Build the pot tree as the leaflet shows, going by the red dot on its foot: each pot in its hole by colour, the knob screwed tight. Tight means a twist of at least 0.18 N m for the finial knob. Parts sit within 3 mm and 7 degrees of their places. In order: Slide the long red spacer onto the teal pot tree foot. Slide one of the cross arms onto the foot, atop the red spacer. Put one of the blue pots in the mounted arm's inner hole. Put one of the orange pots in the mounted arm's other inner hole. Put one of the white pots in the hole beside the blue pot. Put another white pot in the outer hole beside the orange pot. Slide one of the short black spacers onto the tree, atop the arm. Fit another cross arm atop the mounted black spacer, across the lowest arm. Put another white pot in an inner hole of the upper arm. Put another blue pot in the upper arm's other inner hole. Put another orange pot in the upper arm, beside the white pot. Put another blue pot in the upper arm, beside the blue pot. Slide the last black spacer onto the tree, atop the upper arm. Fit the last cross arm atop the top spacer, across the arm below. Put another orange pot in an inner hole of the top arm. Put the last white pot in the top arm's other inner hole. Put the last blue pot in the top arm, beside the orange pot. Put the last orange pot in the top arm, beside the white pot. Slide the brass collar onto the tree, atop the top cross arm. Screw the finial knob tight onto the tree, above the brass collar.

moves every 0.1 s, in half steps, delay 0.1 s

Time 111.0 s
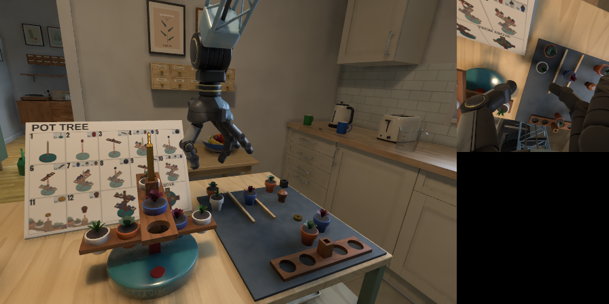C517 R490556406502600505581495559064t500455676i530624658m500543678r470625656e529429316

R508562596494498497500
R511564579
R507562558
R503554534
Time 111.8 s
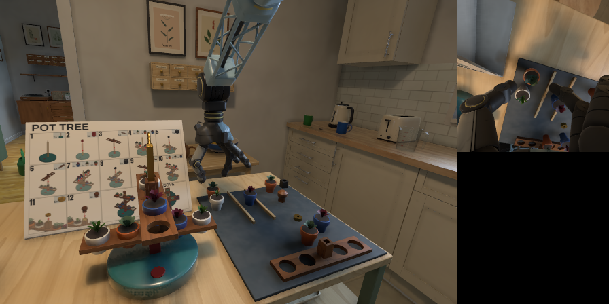C517 R492575424503600502580496560064t500455676i530624658m500543678r470625657e527449334

hold
R497504503
hold
R499504504
hold
R499508504t500502500m500498500
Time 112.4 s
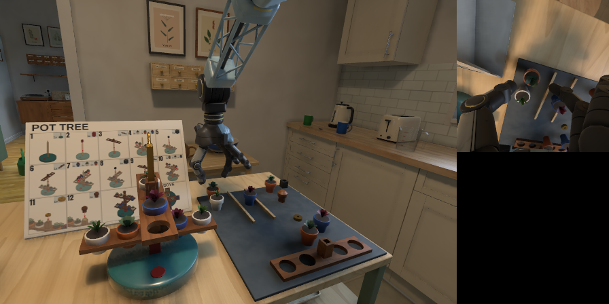C517 R492575424503600502580496560064t500455676i530624658m500543678r470625657e527449334

R497526503499498499500t500505500m500495500
R496548501
R496556501t500505500m500495500
R497548503t500505500m500495500
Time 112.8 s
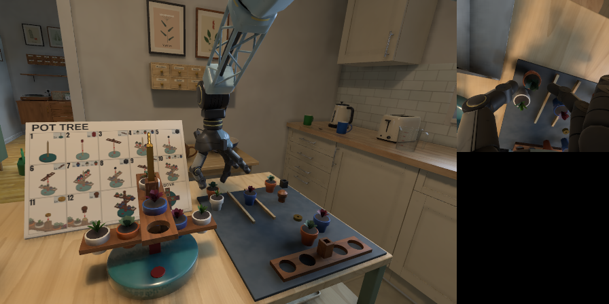C517 R492582424504600502580496560056t500459676i530624658m500538678r470625657e525453336

R497532503t500505500m500495500
R497520503t500505500m500495500
R499512501t500505500m500495500
Rt500505500m500495500
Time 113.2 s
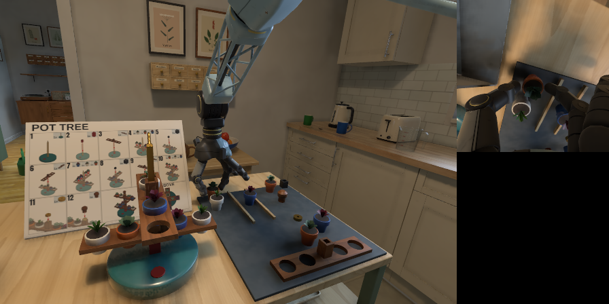C517 R492587424504600502580496560045t500465676i530624658m500532678r470625657e525456337

Rt500505500m500495500
Rt500505500m500499500
R499500504t500502499m500496499r500499501
R499496504t500505498i500497502m500491497r500493506
R499486504t500507498i500493506m500485496
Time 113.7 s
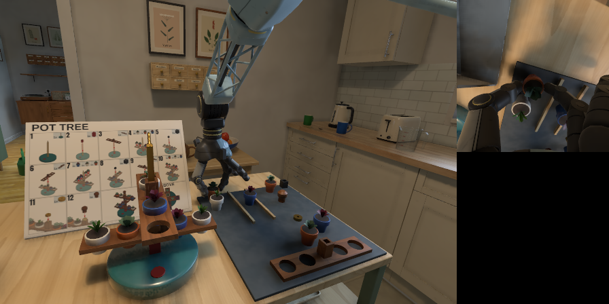C517 R492586424504600502580496560040t500468676i530624658m500531678r470624657e525455336

R499474501t500508498i500490508r500492506
R496452499t500509498i500492506r500492506
R490430493i500494504r500492506
R480414480500504500500i500497502r500492505
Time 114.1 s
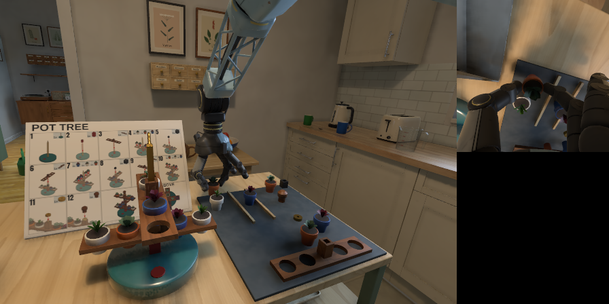C517 R492578424504600502580496560038t500468676i530610669m500529678r470615665e526449334

R469412466500508500500r500492505
R461414455499510499500r500492505
R456420447499512499500r500492505e498432424
R451426442499512499500i500502498r500492505
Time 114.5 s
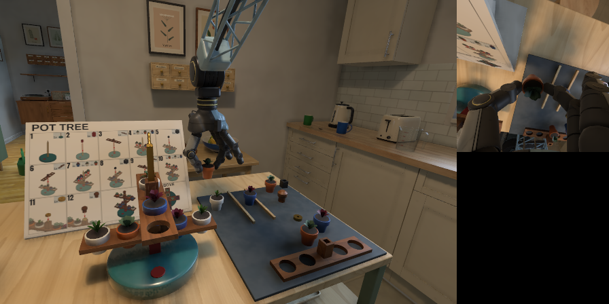C517 R486559416504600502583496556038t500468676i530606672m500529678r470605671e526438323

R447430438499512499500r500493504
R447436435499512499500
R445440433500512500500
R441446429500512500500
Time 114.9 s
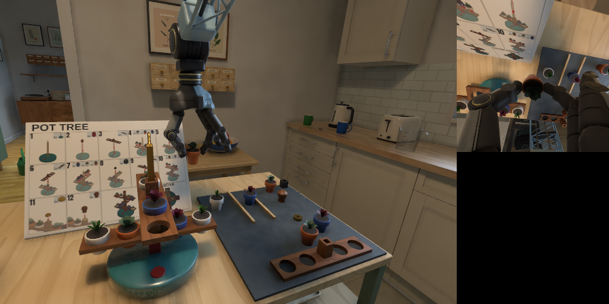C517 R475544402504600502588496548038t500468676i530602674m500529678r470598675e524431310

R440454425499512499500
R437472425499512499500
R437490422499510499500
R445516433500506500500
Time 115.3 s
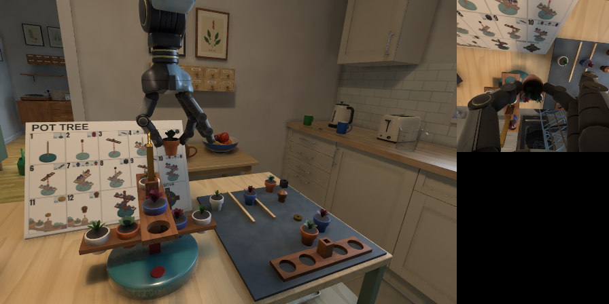C517 R463536386504600502592496540038t500468676i530602674m500529678r470597676e521428299

R458534452
R476544476499502501500
R489540491
R496528501
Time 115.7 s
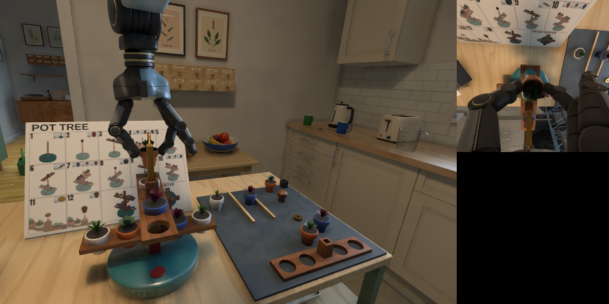C517 R455542377504600501593496537038t500468676i530602674m500529678r470597676e518430296

R497516503
R497510503
hold
hold
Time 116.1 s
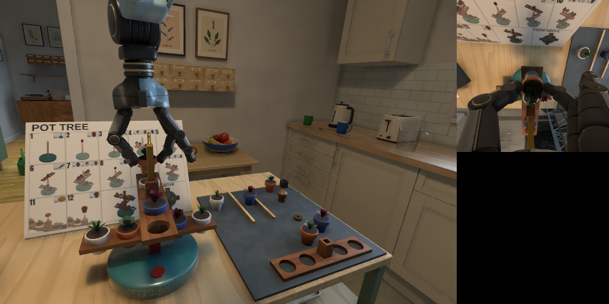C517 R455545376504600501593496537038t500468676i530602674m500529678r470597676e517431296

hold
R497520503t500507498m500489497r500499500
R496536501499500499500t500506499m500491498
R497544503t500505499m500492498r500499500
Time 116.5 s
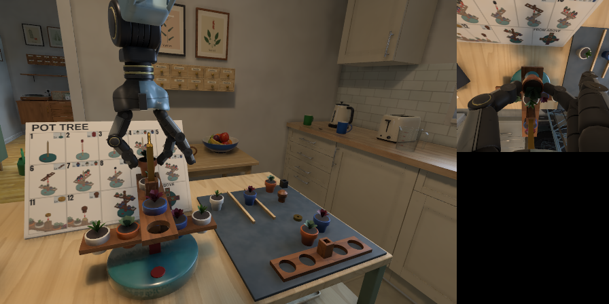C517 R455548376504600501593496537038t500468676i530602674m500529678r470596676e516433297

R497538503i500507496
R500528503t500505499i500508495m500493499r500501499
R500518503i500508495r500503498
R499512501t500504499i500506496m500494499r500504498
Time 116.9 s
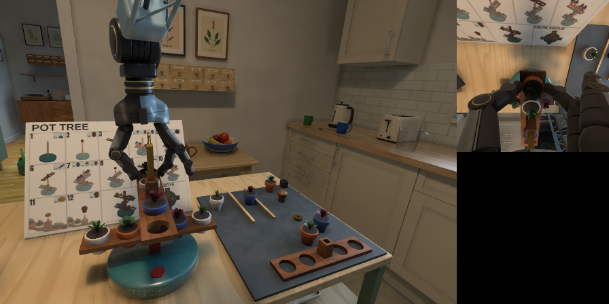C517 R455554377504600501593496537039t500468676i530607671m500530678r470597675e515435298

R499510501i500505497r500505498
R499510501r500504498
Ri500503498r500503498
Rr500503499
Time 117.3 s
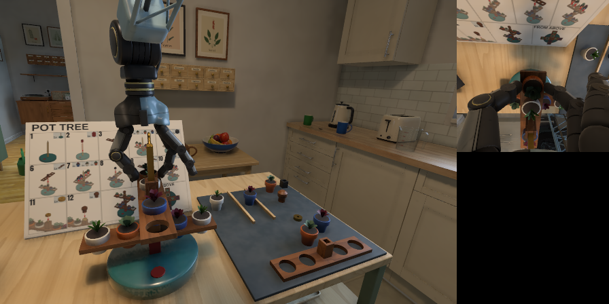C517 R455554376504600501593496537039t500468676i530613667m500530678r470603672e515435298

hold
R497504503i500501499r500502499
hold
hold
hold
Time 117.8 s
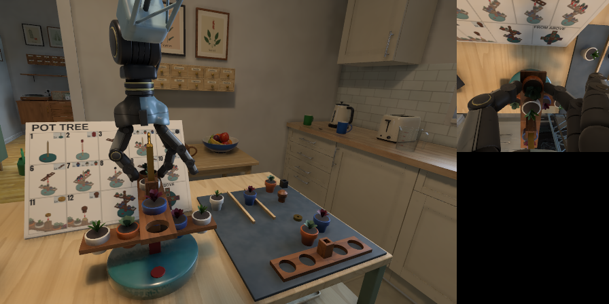C517 R455554376504600501593496537039t500468676i530610669m500530678r470604672e515435298

hold
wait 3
Ri500505497
R499508501t500502499i500502499m500497499
R499510501503500500500t500499500i500499500m500500501
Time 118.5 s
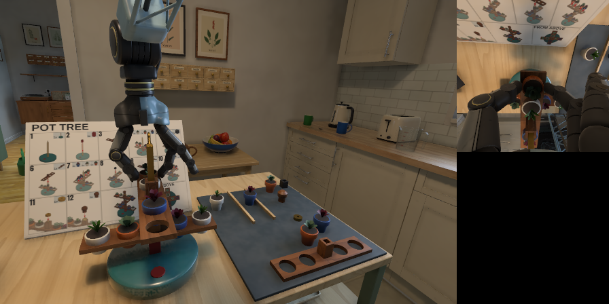C517 R455554376504600501593496537039t500467676i530612667m500530678r470605671e515435298

R499510501504500501500m500501500
R497508500504500501500t500499500i500498502
R499504501t500499500i500497502m500502500
R499496501t500498500m500502500
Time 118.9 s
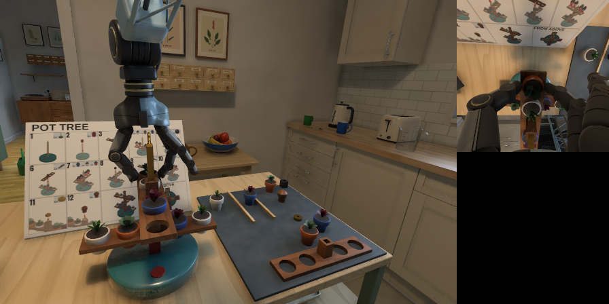C517 R455554376503600503593496537042t500466676i530609669m500532678r470605671e515434296

R500474503t500494500i500501500m500506500r500502499
R506452509t500491500i500510493m500509500r500511493
R528440523t500490500i500514490m500509500r500514490
R555444541499500499500t500493500r500515489
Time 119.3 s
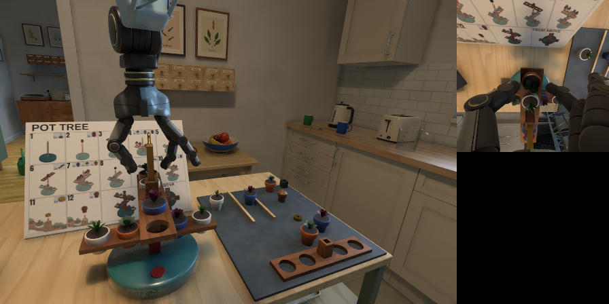C517 R457545378503600504593496537057t500459676i530616665m500539678r470613666e518429295

R578468556496502499500i500508493r500510492
R589498561494504497500r500507495
R592518564494504497500i500505496
R590526563494504497500r500502498
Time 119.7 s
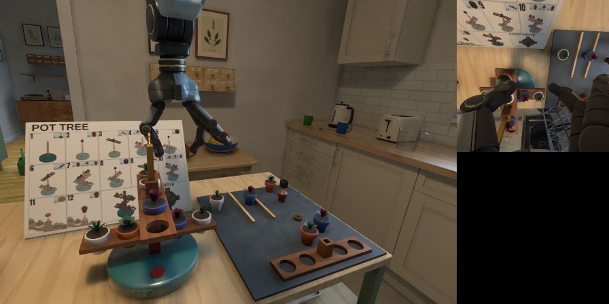C517 R478543391504600500593496535063t500455676i530622660m500542678r470624657e525425303

R590532563494504497500i500504496
R589536561494504497500
R586540561494504497500
R586542561494504497500
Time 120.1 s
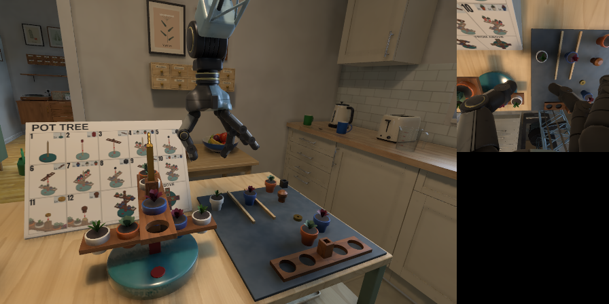C517 R494549401506600496594496533063t500455676i530624657m500542678r470624657e530426314

R586548561494504497500
R585552560494504497500
R580558558496504499500
R576560554497504497500e518512538
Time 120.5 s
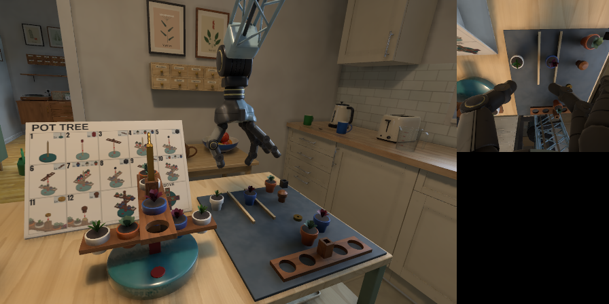C517 R513559413507599492595496531063t500455676i530625657m500542678r470624657e534432326

R562564543e513514530
R544562533e511510523
R523554520500500500500e508504511
R510542510e504496501
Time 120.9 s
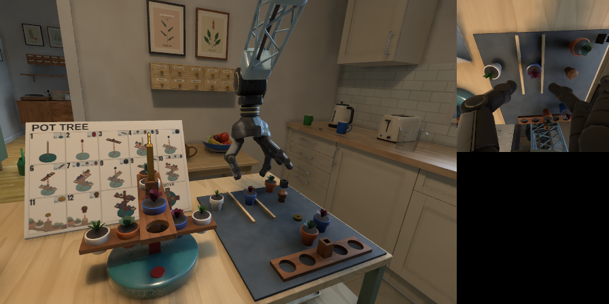C517 R523571420508599490595495530063t500455676i530625657m500542678r470624657e535439335

R501530504
R499518501
R499510504
R497506503
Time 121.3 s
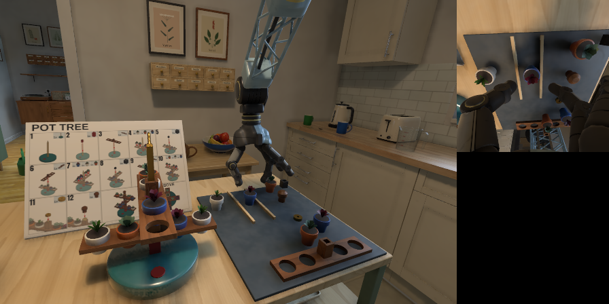C517 R524575420508599491595495530063t500455676i530625657m500542678r470624657e534441336

hold
hold
hold
R499528504t500503500m500496500
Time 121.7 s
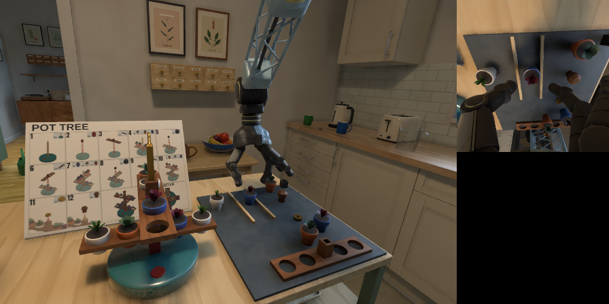C517 R523575420508599491595495530063t500455676i530625657m500542678r470624657e534441336

R497550503t500505500m500495500
R497558503m500495500
R497546503500500503500t500505500m500495500
R499532501t500505500m500495500
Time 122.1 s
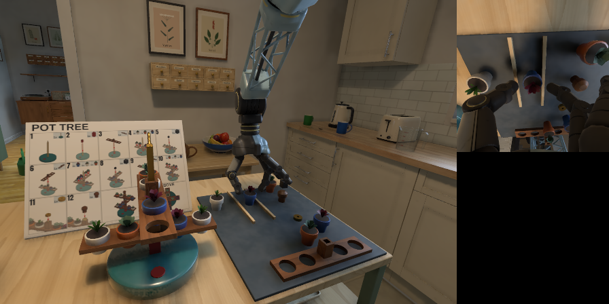C517 R523584420507599491595496530054t500460676i530625657m500537678r470624657e533447339

R500520503t500505500m500495500
R499512501t500505500m500495500
Rt500505500m500495500
Rt500505500m500495500
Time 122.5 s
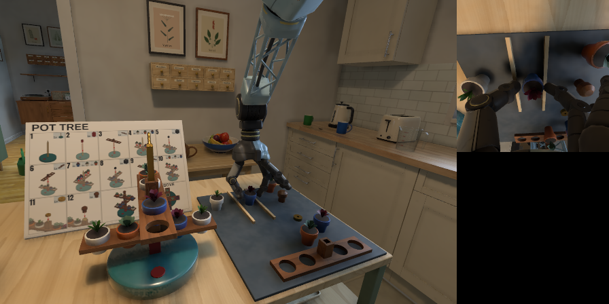C517 R523587420507599491595496530043t500465676i530625657m500531678r470624657e533448340

Rt500505500m500495500
R497500503t500501500m500497499
R499496504t500504499i500496504m500492498r500497503
R499486501t500507498i500493506m500487496r500493506
R497474497t500509498i500493506m500486496r500493506
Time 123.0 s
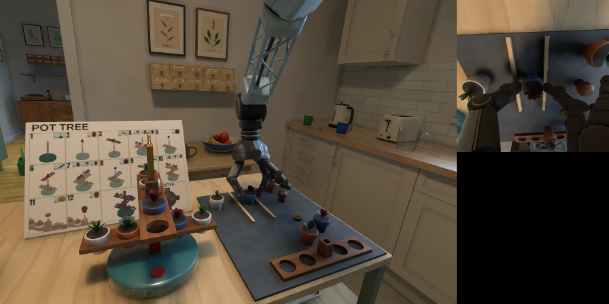C517 R523586420507599491595496530040t500466676i530623658m500529678r470623658e533447339

R490458484t500510497i500492506m500486496r500492506
R483444469i500492506r500492506
R472440446500498497500i500492506r500492506
R465440431500496497500t500509498i500492505r500492505
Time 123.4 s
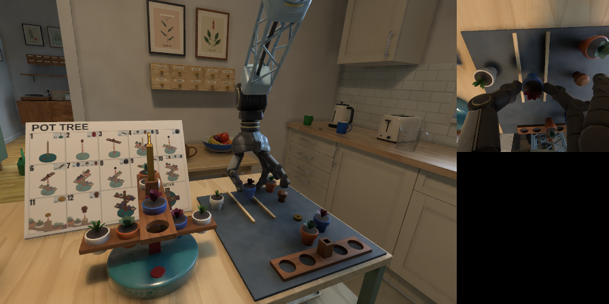C517 R521576415507599491595496530038t500467676i530614666m500529678r470614665e533437331

R461444421499494499500i500492505r500492505
R461446421499492499500i500492505r500492505
R461448421499492499500i500492505r500492505
R458450418499492499500i500493504r500492504
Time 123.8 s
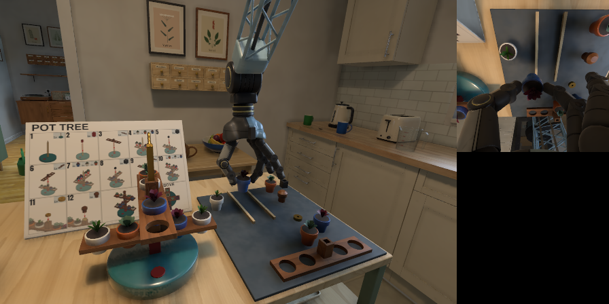C517 R513563398508599492594496534038t500467676i530604672m500529678r470604672e533425316

R459450416499490499500
R462450416497490500500r500495502
R459452416497492500500
R458454418499492499500
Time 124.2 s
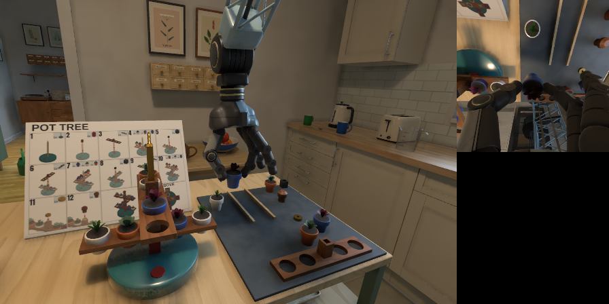C517 R505552380508599492591496540038t500467676i530599675m500529678r470597675e535415302

R457458416499490499500e526448415
R457458414499490499500
R457462414499492499500
R452466415499492499500
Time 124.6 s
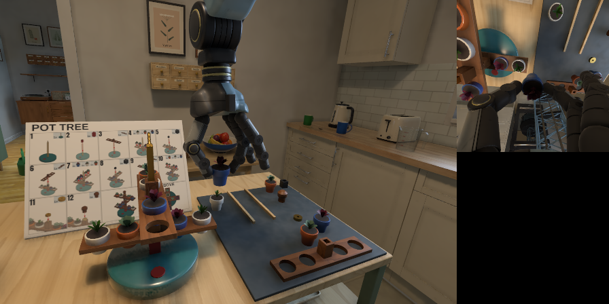C517 R496542362509599493589495546038t500467676i530599675m500529678r470596676e538407288

R448474413499490499500
R445480413499490499500
R442490413499492501500
R441500418499494501500
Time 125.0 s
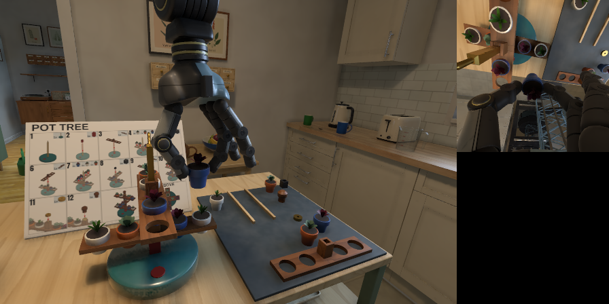C517 R484536341509599494585495552038t500467676i530599675m500529678r470596676e540404277

R447516429
R455528446
R473536470
R487534490
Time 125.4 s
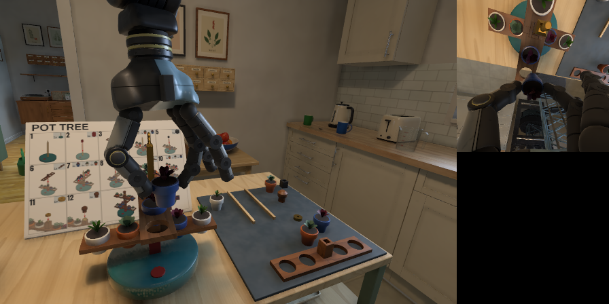C517 R476540329510599494584495553038t500467676i530599675m500529678r470596676e536406273

R497528500
R499518501
R499510501
hold
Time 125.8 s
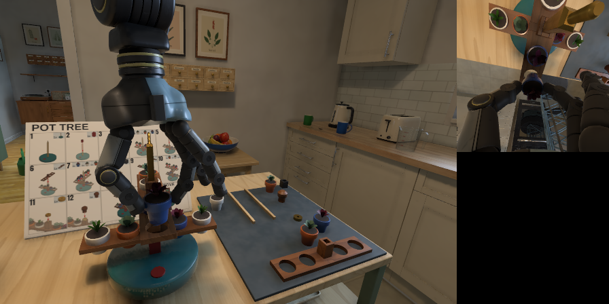C517 R475544329510599493584495553038t500467676i530599675m500529678r470596676e534408273

hold
hold
R499514501499500501500t500508498i500499500m500488497r500499501
R499528501t500507498m500489497
R497538503499500501500t500506499i500498500m500491498
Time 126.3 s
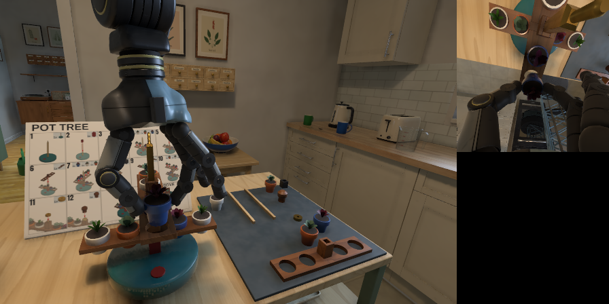C517 R475546328509599493584496553038t500467676i530598675m500529678r470596676e533409274

R497536503i500498501
R500528503t500505499i500499500m500492498r500501499
R500518503i500502499r500503498
R499512501i500503498m500493498r500504498
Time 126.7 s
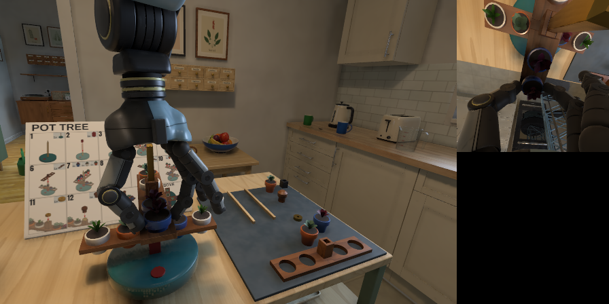C517 R475553329508599493584497553039t500467676i530596676m500529678r470596676e531411275

R499510501t500505499i500505498r500505498
Ri500504498r500505498
Ri500504498r500504498
R497504503
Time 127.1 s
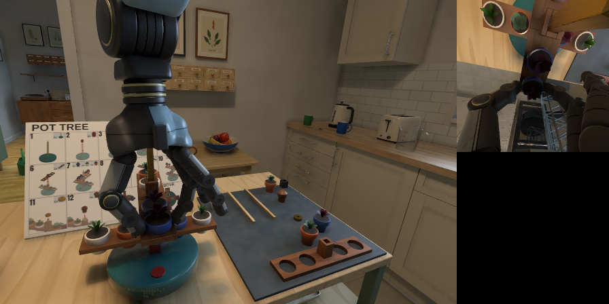C517 R475553328508599492585497553039t500467676i530602673m500529678r470602673e531411275

Ri500503499r500502498
Ri500502499
Rr500502499
R499504501501500501500t500502499m500497499r500501500
Rt500501500i500499500m500499500r500499501
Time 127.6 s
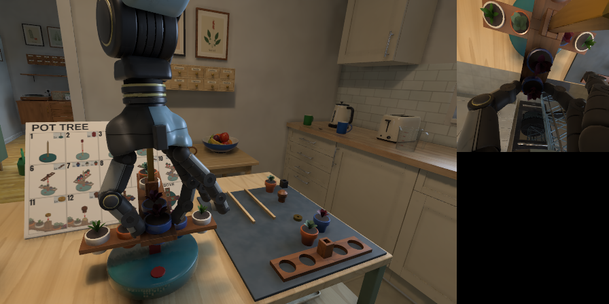C517 R475553329508599493584497553039t500467676i530604672m500530678r470605671e531411275

R499504501501500501500t500499500m500501500
R499504501503500500500
R499500501503500500500t500498500m500501500
R499496501t500498500
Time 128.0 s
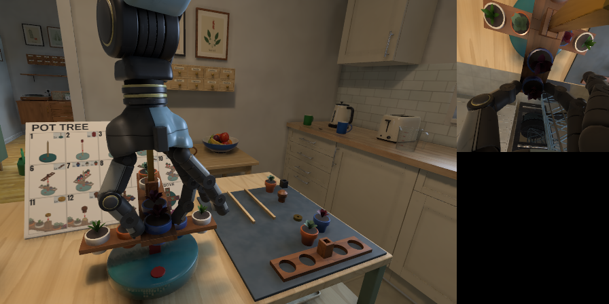C517 R475553328507600494584497553042t500466676i530603672m500531679r470603672e531410274

R500482506t500494500i500502499m500505500r500501499
R501462507t500493500i500510494m500507500r500511493
R511444520500498500500t500495500i500516490r500516490
R528436545500496500500i500517489r500515490
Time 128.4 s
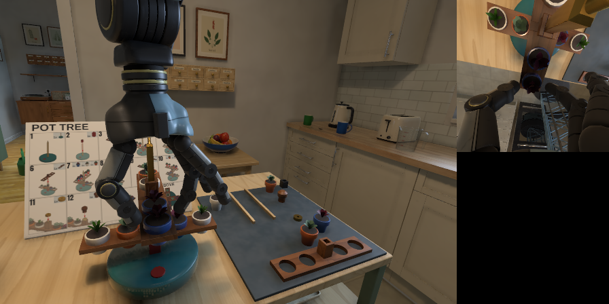C517 R476546330507600495584497554054t500460676i530611667m500537679r470612667e535407274

R543444572500492500500i500511492r500511491
R555464589500484500500i500507494r500506495
R558482592500478500500
R560494595501472501500r500503497
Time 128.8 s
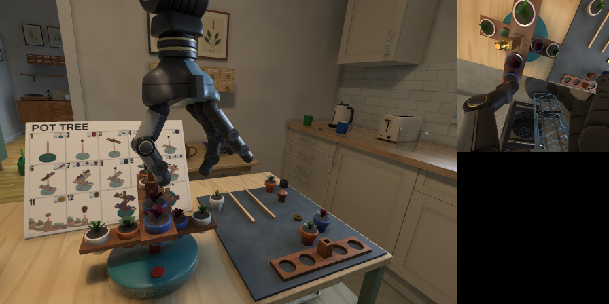C517 R487537346507600496578497562055t500460676i530623658m500538679r470621660e542403281

R560500595501468501500r500503497
R560504595503466500500i500501499r500503497
R560510595503468500500
R560516595501468501500e530492533
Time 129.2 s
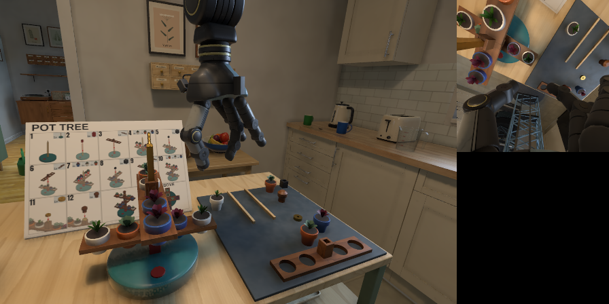C517 R500537365506600498561497579056t500460676i530624657m500538679r470621660e547403292

R560520595501468501500r500505496e528494537
R559522594501468501500e530494541
R559524594501466501500r500503497
R560526595501466501500
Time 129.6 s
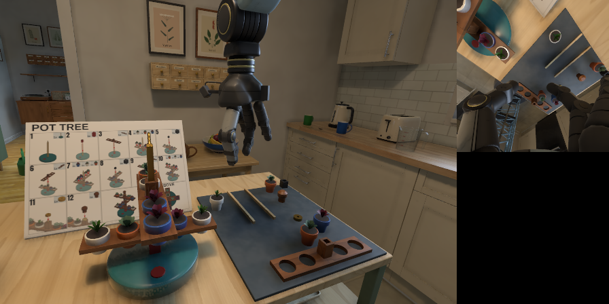C517 R513541385505600500540498592056t500460676i530625657m500538679r470625657e549405304

R559528594501468501500
R558530592501468501500
R558532592503468503500
R559532594503468503500
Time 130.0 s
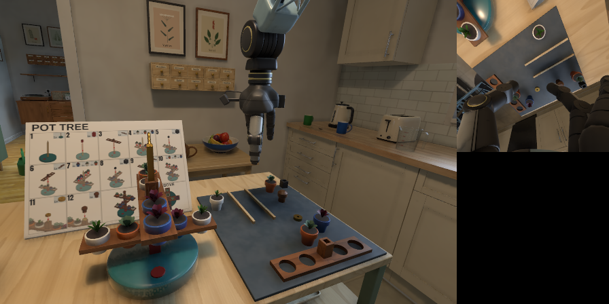C517 R527547406503600502513498599056t500460676i530625657m500538679r470625656e554410319

R560532592501468501500
R559534591500468503500
R558534592500468503500
R559536594500468503500
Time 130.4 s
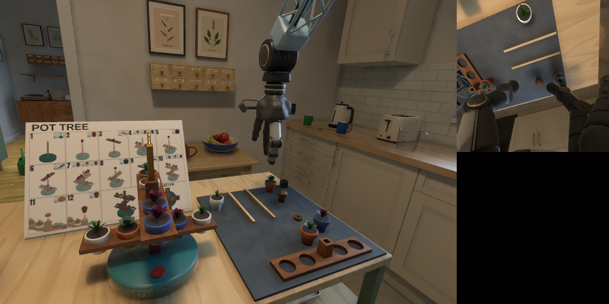C517 R538553422502600502492499600056t500460676i530625657m500538679r470625656e560417334

R558538592501468501500
R559540591503468503500
R558540589503472503500
R558544589500478503500
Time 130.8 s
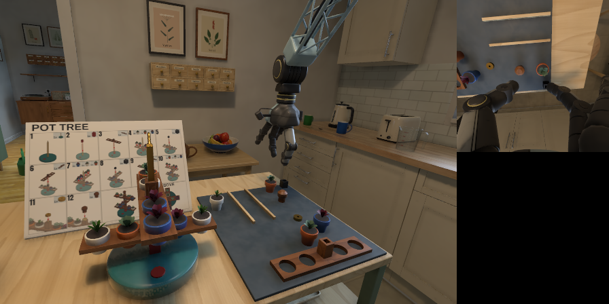C517 R551560441500600502469498595056t500460676i530625657m500538679r470625656e569427349

R551548582500486500500
R539550568501494501500
R527548547
R514544526
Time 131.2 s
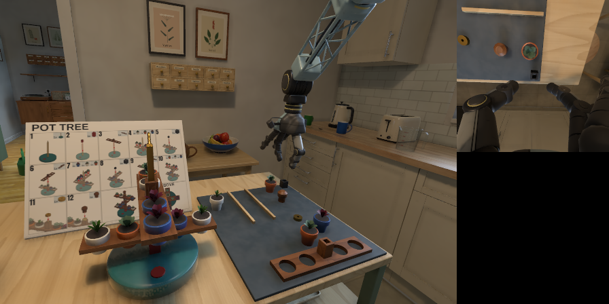C517 R560570454499600501463499593056t500460676i530625657m500538679r470625656e575439361

R503534511
R499524504
R499514501
hold
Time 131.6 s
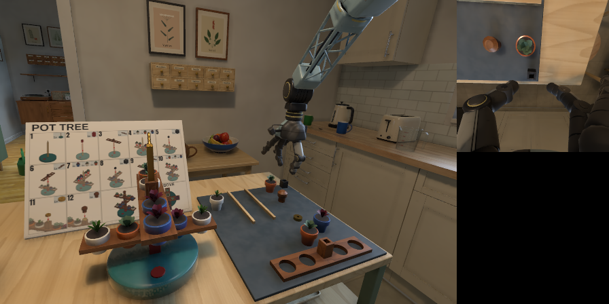C517 R561575456499600502463498593056t500460676i530625657m500538679r470625656e575442363

hold
hold
R500504503
hold
hold
